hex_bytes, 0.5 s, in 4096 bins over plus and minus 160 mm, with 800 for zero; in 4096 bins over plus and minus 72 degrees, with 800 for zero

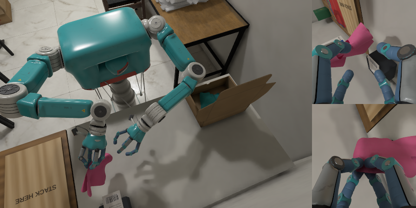R -263 702 134, -24 57 -79, 80 57 17, 6, tips 0 -10 121, 10 0 121, 0 9 121, -9 0 121. L -173 792 225, -70 48 -53, 7 78 62, 55, tips 0 34 123, 34 0 123, 0 -34 123, -34 0 124. Base. Camera 944, -3 88 48, 100 3 0

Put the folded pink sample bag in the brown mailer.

800800800800800800FFF8008008008008008008008008008008008009C07108AB96B68557E8FA800800800800800800800800800800800800800800800
